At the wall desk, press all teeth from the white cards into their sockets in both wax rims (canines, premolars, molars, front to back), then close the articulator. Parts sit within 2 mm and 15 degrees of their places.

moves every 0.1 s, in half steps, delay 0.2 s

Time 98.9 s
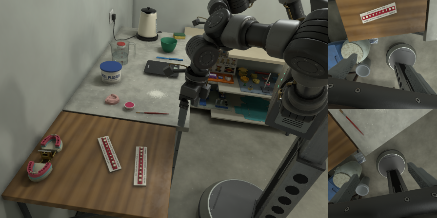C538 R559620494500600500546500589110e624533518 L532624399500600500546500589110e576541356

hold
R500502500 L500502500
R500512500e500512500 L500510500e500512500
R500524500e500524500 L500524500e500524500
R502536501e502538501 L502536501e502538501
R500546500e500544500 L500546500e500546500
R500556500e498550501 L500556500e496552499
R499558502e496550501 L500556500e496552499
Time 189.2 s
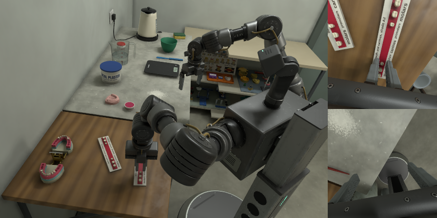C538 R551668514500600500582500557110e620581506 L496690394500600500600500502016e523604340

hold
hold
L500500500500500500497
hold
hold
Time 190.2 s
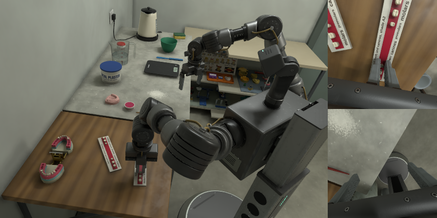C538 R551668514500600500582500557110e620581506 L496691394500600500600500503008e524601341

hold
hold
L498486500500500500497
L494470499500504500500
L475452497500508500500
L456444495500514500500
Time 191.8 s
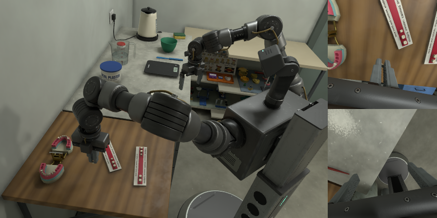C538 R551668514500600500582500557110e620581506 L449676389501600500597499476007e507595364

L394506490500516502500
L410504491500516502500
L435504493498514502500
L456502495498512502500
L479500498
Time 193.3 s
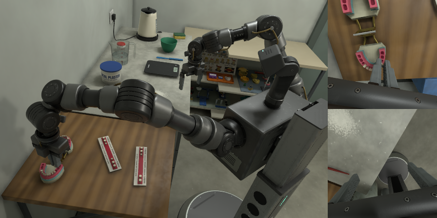C538 R551668514500600500582500557110e620581506 L423682386500600500592500461007e489604384

L502514500500520500500
L502510500500518500500
L502510500
L500508500
hold
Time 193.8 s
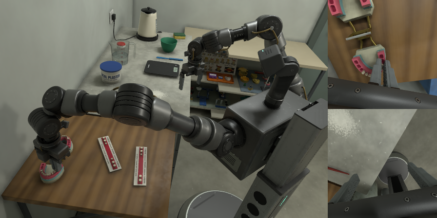C538 R551668514500600500582500557110e620581506 L423685386500600500587500452007e489605383

hold
L500506500500500500509
hold
hold
hold
hold
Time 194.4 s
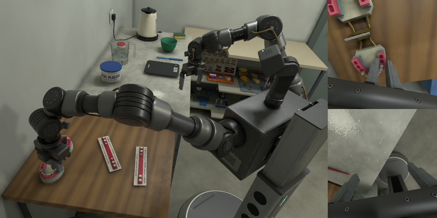C538 R551668514500600500582500557110e620581506 L423686386500600500587500451016e489605382

L502490502500494500500
L507478505500488500500
L521462510500478500500
L541456518500468500500
L561458528500462500500
L577468537500460500500
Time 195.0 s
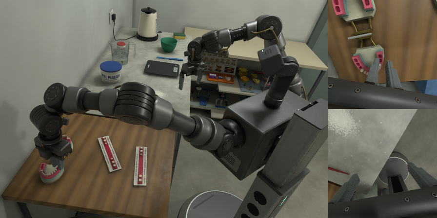C538 R551668514500600500582500557110e620581506 L428680389500600500594500466016e492601381

L584478539500460500500e546474449
L587488541500460498500
L587494541502460498500e537488455
L587502543502460498500e537486461
L589510542502460500500e531492463
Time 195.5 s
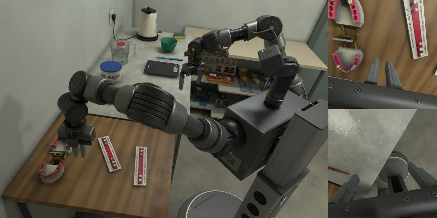C538 R551668514500600500582500557110e620581506 L445676397500600500600500496016e502596369

L587516541500460498500
L575520535500460498500
L559526528500460498500
L539528520502464498500
L521524512502470500500
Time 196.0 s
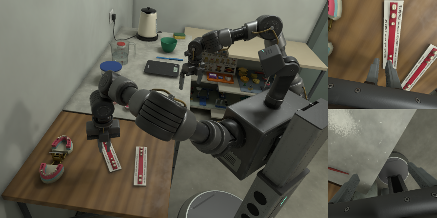C538 R551668514500600500582500557110e620581506 L464679406500600499596501529016e506597361

L509514504502482500500
L504506501500492500500
hold
hold
hold
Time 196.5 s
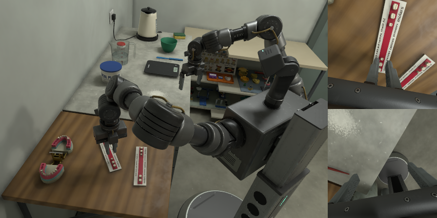C538 R551668514500600500582500557110e620581506 L467683407500600500591500542016e505599360

L500518500
L500536502
L500544502
L498536500
L500522500
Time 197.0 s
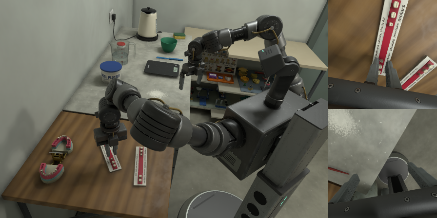C538 R551668514500600500582500557110e620581506 L467689408500600500591500542016e503602359

L502512500
L502506500
hold
hold
L500498500500500500497
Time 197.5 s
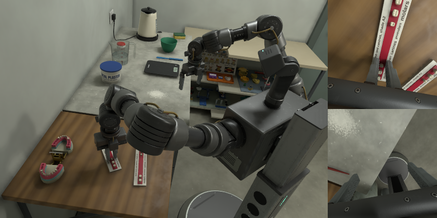C538 R551668514500600500582500557110e620581506 L467692408500600500591500542016e501604359

hold
hold
L500500500500500500497
hold
L500500500500500500497
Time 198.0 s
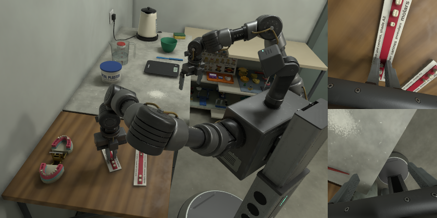C538 R551668514500600500582500557110e620581506 L467691408500600500591500542009e501604359

hold
hold
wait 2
L498486500500500500497
L494470499
L480450492500502500500
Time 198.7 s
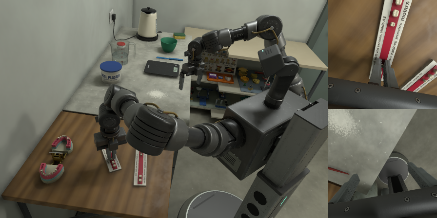C538 R551668514500600500582500557110e620581506 L467691408500600500591500542007e502604359

L462440486
L433442475500504500500
L409454468500504500500
L394470463
L389480460500504500500
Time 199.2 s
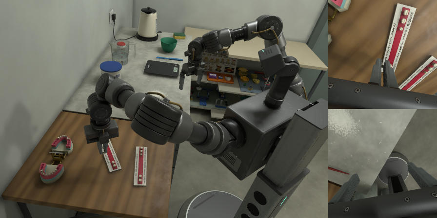C538 R551668514500600500582500557110e620581506 L453678403500600500592500540007e503598365

L387490459
L387496459
L387502459498502502500
L387504459498504502500
L400506464
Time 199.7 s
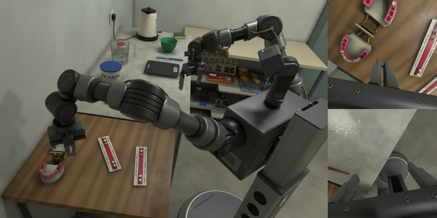C538 R551668514500600500582500557110e620581506 L428676394501600500592499538007e492600383

L416506469500504502500
L440506476
L459504482500504500500
L479502490
hold
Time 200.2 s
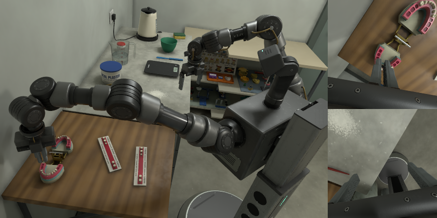C538 R551668514500600500582500557110e620581506 L409677387501600500594499535007e480614399

hold
hold
L500516500
L500534500
L500540500
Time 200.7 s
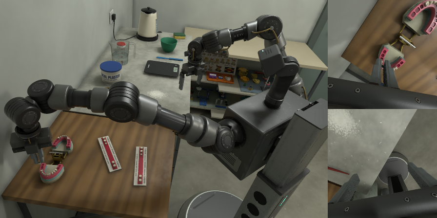C538 R551668514500600500582500557110e620581506 L409678387500600500594500535007e479616400

L500532500
L502522500500510502500
L502514502500520502500
L502510502500518500500
L500510500
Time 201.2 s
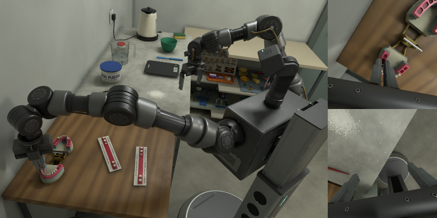C538 R551668514500600500582500557110e620581506 L409685387500600501596500527007e479617397

L500508500500502500500
hold
L500508500500500500500
hold
hold
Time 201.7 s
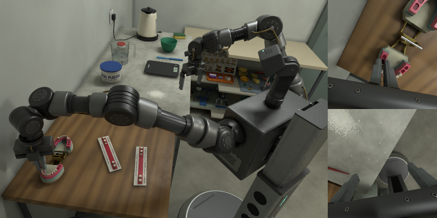C538 R551668514500600500582500557110e620581506 L409685387500600500597500525007e479617396

L500506500500500500509
hold
hold
hold
L504492501
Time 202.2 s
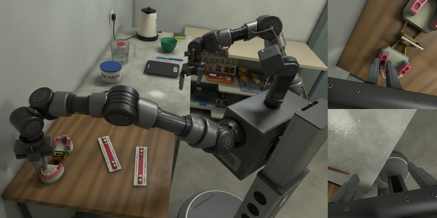C538 R551668514500600500582500557110e620581506 L409686387500600500597500525016e479617396

L507480505500498500500
L517466515500496500500
L537458529500494500500
L559458545500494500500
L580464558500492500500
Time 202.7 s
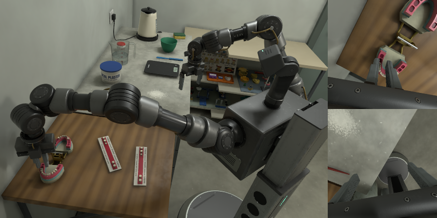C538 R551668514500600500582500557110e620581506 L412681389500600500596500527016e482612396

L592472566500492500500e556434447
L597482571500492498500
L597492571500492498500
L595498572502492498500
L595506572502492498500
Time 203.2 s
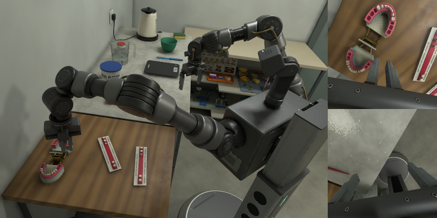C538 R551668514500600500582500557110e620581506 L433676405499600499594501533016e494598384

L597512571502492498500
L588518567500492498500
L576524557500492498500
L556528543502492498500
L536528527502494498500
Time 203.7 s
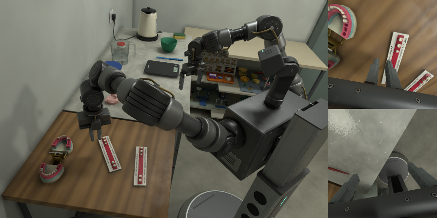C538 R551668514500600500582500557110e620581506 L454678421499600499592501539016e497597376

L519522514502496500500
L508512507
hold
hold
hold
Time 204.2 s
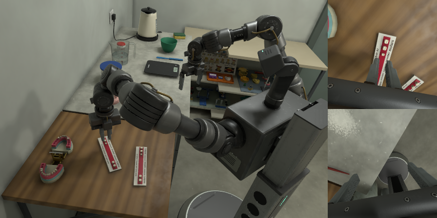C538 R551668514500600500582500557110e620581506 L459683424499600500591501542016e496599375

L500520500
L500538500
L500544500
L500534500
L500522500
L502512500
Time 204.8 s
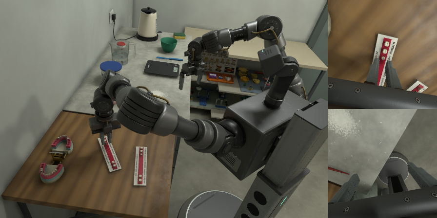C538 R551668514500600500582500557110e620581506 L459690424500600500591500542016e493603374

L500506500
hold
L500500500
L502498500500500498497
L502498500
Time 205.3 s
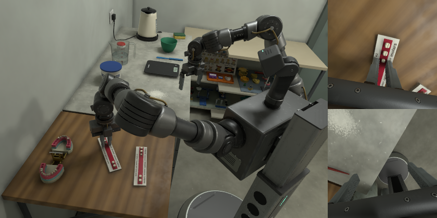C538 R551668514500600500582500557110e620581506 L459692424500600500591500542016e492604374

hold
L500500500500500502497
hold
L500500500500500500497
hold
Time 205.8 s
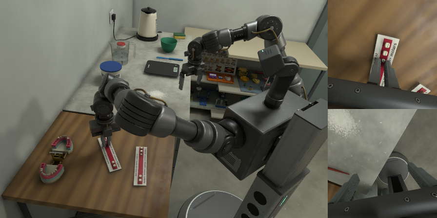C538 R551668514500600500582500557110e620581506 L459692424500600500591500542007e492604374

hold
hold
hold
L500486500500500500497
L496468501
L484446499500502500500
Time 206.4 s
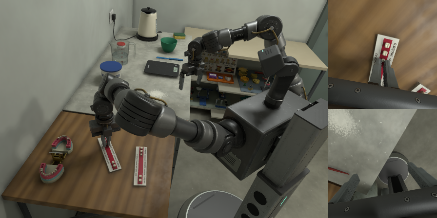C538 R551668514500600500582500557110e620581506 L459691424500600500591500542007e492604374

L469436497500504500500
L439438493500504500500
L412450490500504500500
L391470489500504500500
L387488488
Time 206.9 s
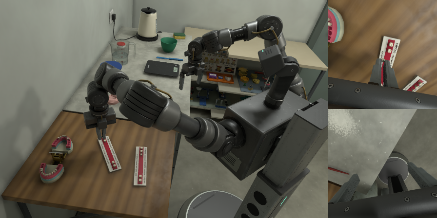C538 R551668514500600500582500557110e620581506 L451679423500600500592500540007e495597382

L399500489498504502500
L416504489498504502500
L437504493500504502500
L456504493500502502500
L477502497
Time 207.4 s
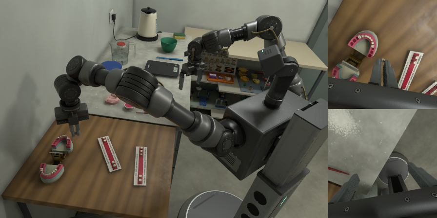C538 R551668514500600500582500557110e620581506 L426676421500600500593500537007e488601400

hold
hold
hold
L500518500
L500536500
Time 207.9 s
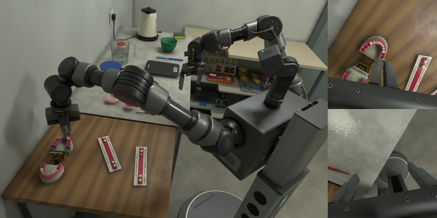C538 R551668514500600500582500557110e620581506 L423677420500600500593500536007e487602403

L500542498
L500532500500504500500
L500520500500512500500
L502514500500522500500
L500512500500518500500
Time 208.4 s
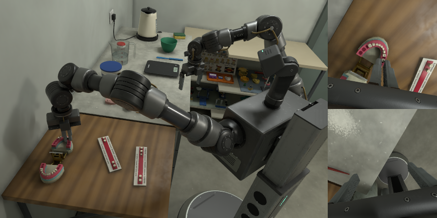C538 R551668514500600500582500557110e620581506 L422684420500600500594500535007e485605400

L500510498
L500508500
hold
hold
L500506500500500498509
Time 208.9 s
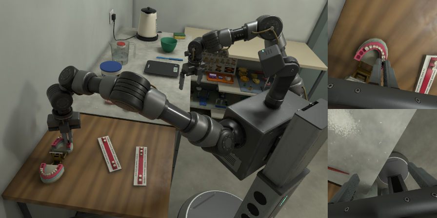C538 R551668514500600500582500557110e620581506 L423685420499600500597501526007e485606399

hold
hold
hold
L500498500
L506486499
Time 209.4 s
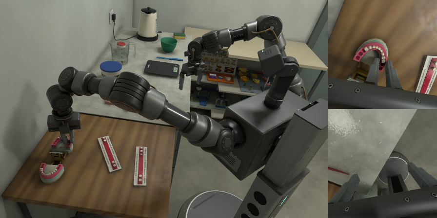C538 R551668514500600500582500557110e620581506 L423687420500600500597500526016e485606400

L514472499500502500500
L536462496500506500500
L562460493500508500500
L588464489500508502500e550452426
L606470487500508500500e553458415
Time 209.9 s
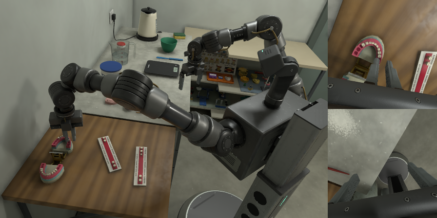C538 R551668514500600500582500557110e620581506 L431680419500600500598500522016e489601395

L614478488500508500500
L616486487500508498500
L618494487500508498500
L618498487500510498500
L620500486500510498500
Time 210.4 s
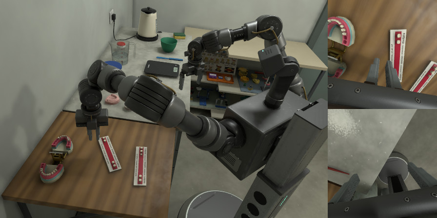C538 R551668514500600500582500557110e620581506 L455676417499600500599501516016e501594374

L620504486500508498500
L620510487500508498500
L614516488500508498500e536506449
L602520490500510498500
L584522492500508498500
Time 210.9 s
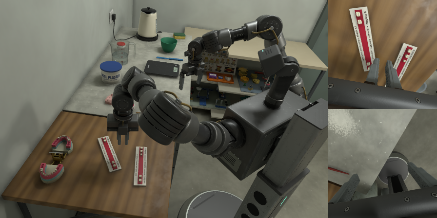C538 R551668514500600500582500557110e620581506 L485678413499600500600501508016e511596358

L558524496500508498500
L536524496500506498500
L516516499
hold
hold
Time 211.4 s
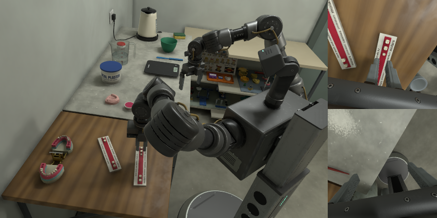C538 R551668514500600500582500557110e620581506 L496683412499600500600501503016e513598353

hold
L500520502
L500538502
L500544500e481510508
L498534500e499488515
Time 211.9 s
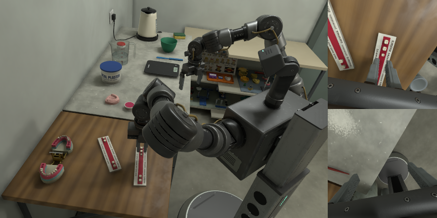C538 R551668514500600500582500557110e620581506 L496687412500600500600500503016e510600353

L500520500e512472520
L502512502e514470519
Le513478512
hold
hold
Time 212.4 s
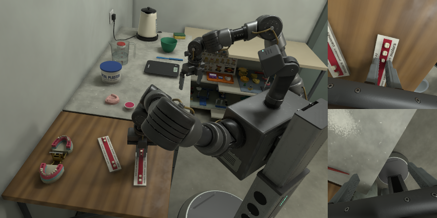C538 R551668514500600500582500557110e620581506 L496691412500600500600500503016e512595357

L500500498500500500497
L500498500500500500496
hold
L500500500500500500497
hold
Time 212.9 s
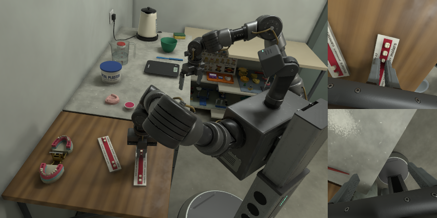C538 R551668514500600500582500557110e620581506 L496691412500600500600500503008e512595357

L500500500500500500497
hold
hold
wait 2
L498486500500502500500
L492472500500504500500
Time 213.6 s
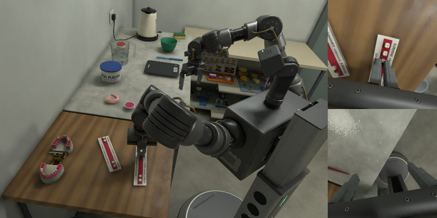C538 R551668514500600500582500557110e620581506 L496691412500600500600500503007e512595357

L474454502500508500500e516486499
L454446506500512500500e498498502
L422446511500514500500e483500516
L400458511500514500500
L386470510500514500500
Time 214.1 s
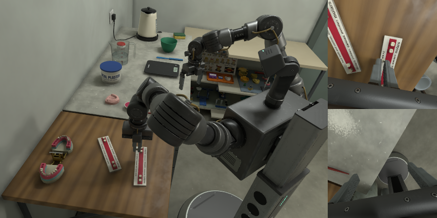C538 R551668514500600500582500557110e620581506 L485680413500600500600500495007e513594358

L382478511500516500500
L382486513500516500500
L380490512498514502500
L380496512498514502500
L378498512498514502500
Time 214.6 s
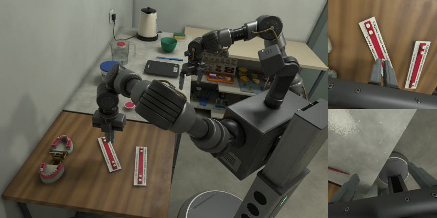C538 R551668514500600500582500557110e620581506 L457676416501600500598499483007e504592373

L378500512500516502500
L380502512500516502500
L380504512500514502500
L380506512500514502500
L392506511500514502500
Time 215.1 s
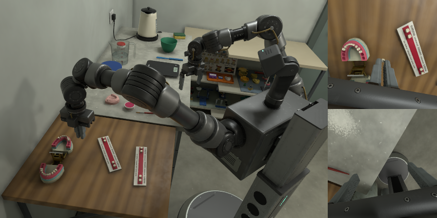C538 R551668514500600500582500557110e620581506 L428676419501600500596499471007e492596396

L410504509498516502500
L434502506498514502500
L456500503500512502500
L478500501500506502500
hold
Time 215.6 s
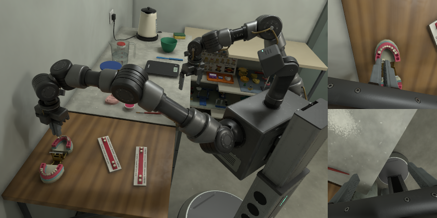C538 R551668514500600500582500557110e620581506 L411677421501600500592499461007e482609415

hold
hold
L500518502
L500534502
L500540500
